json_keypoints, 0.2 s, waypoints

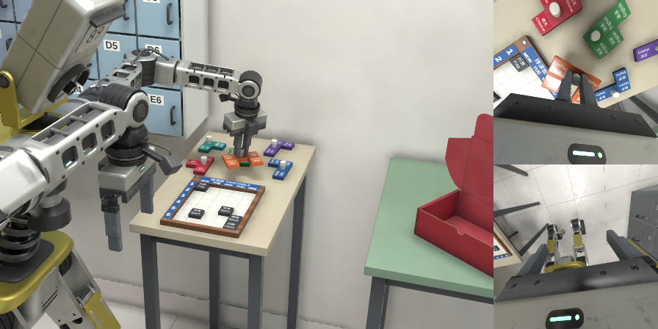R 303 -158 1111, 0 0 -100, 0 -100 0, 110. L 257 614 884, -14 12 -98, 65 76 0, 16. Base. Camera 747 -1018 1709, -25 86 -45, 96 29 2
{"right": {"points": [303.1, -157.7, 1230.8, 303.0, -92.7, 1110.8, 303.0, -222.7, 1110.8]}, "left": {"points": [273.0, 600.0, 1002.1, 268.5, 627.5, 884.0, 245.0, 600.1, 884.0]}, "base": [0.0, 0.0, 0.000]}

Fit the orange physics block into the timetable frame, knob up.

{"right": {"points": [302.4, -158.3, 1230.6, 302.3, -93.2, 1110.7, 302.3, -223.2, 1110.6]}, "left": {"points": [272.4, 589.3, 1001.9, 259.3, 608.8, 883.8, 249.0, 591.7, 883.8]}, "base": [0.5, -0.1, -0.001]}
